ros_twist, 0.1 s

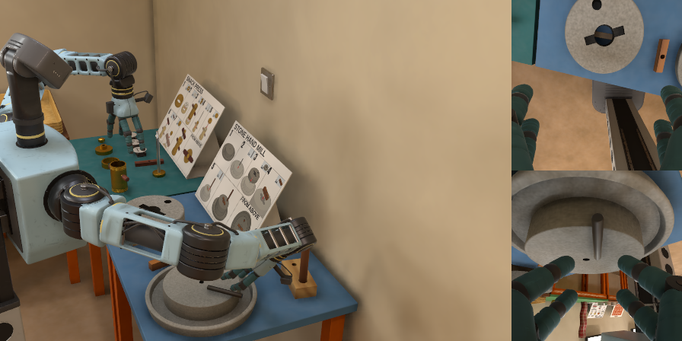R 405 -305 124, -38 60 -71, -84 -54 0, 38, tips 19 -27 131, 19 27 131, -19 27 131, -19 -27 131. L 368 183 320, 0 0 -100, 0 -100 0, 112, tips 19 66 131, 19 -66 131, -19 -66 131, -19 66 131. Base. Camera -311 -1269 1015, 56 70 -45, 79 -61 3

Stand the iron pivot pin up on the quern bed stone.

right_twist: {linear: {x: 0.003, y: -0.006, z: -0.074}, angular: {x: 0.02, y: 0.05, z: -0.04}}
right_gripper: {position: 0.029}
right_thumb: {thumb_x: 0.000, thumb_y: 0.010, thumb_z: 0.000}
right_index: {index_x: 0.000, index_y: -0.010, index_z: 0.000}
right_middle: {middle_x: 0.000, middle_y: 0.000, middle_z: 0.000}
right_ring: {ring_x: 0.000, ring_y: 0.000, ring_z: 0.000}
left_twist: {linear: {x: 0.000, y: 0.000, z: 0.000}, angular: {x: 0.00, y: 0.00, z: 0.00}}
left_gripper: {position: 0.112}
left_thumb: {thumb_x: 0.000, thumb_y: 0.000, thumb_z: 0.000}
left_index: {index_x: 0.000, index_y: 0.000, index_z: 0.000}
left_middle: {middle_x: 0.000, middle_y: 0.000, middle_z: 0.000}
left_ring: {ring_x: 0.000, ring_y: 0.000, ring_z: 0.000}
cmd_vel: {linear: {x: 0.000, y: 0.000}, angular: {z: 0.00}}
